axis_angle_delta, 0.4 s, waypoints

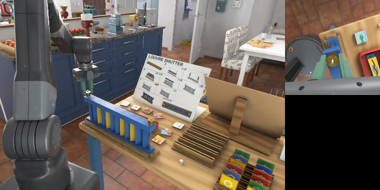R 489 157 977, 0 0 -100, 90 -44 0, 25. Base. Camera -245 -451 1429, 82 35 -45, 41 -91 3

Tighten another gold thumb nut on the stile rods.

position: 0.1 -0.1 -0.1; rotation: 0.00 -0.01 -1.00 11.2; gripper: 0.0
base: 0.0 0.0 0.0
